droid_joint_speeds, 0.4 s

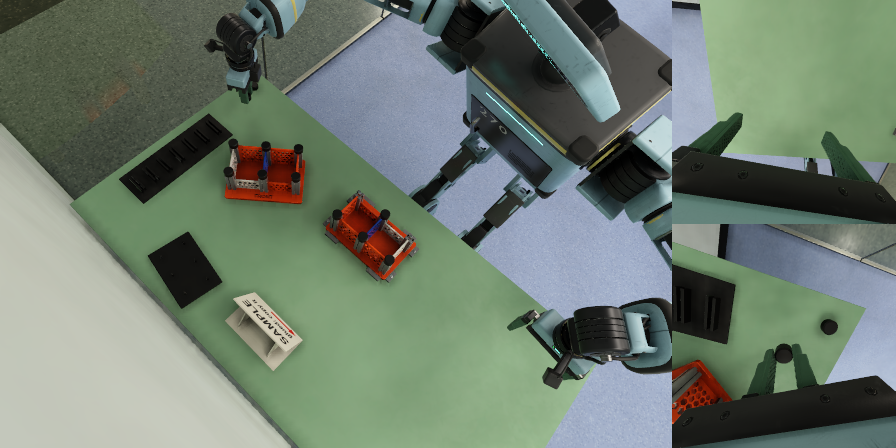R joints 131 68 -113 76 -83 81 -123, 518 -549 60, -1 0 -100, -78 -63 1, 23. L joints 127 73 -89 113 97 -98 41, 439 385 152, 0 0 -100, 0 -100 0, 110. Torso joints 398. Base. Camera 886 181 1028, -31 -27 -91, -78 62 8

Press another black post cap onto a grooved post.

[0.37, -0.04, -0.08, 0.58, 0.05, 0.19, 0.60, 1.00, 0.01, 0.00, 0.01, 0.00, 0.01, -0.02, 0.00, 0.00, -0.005, 0.000, 0.000, 0.000]
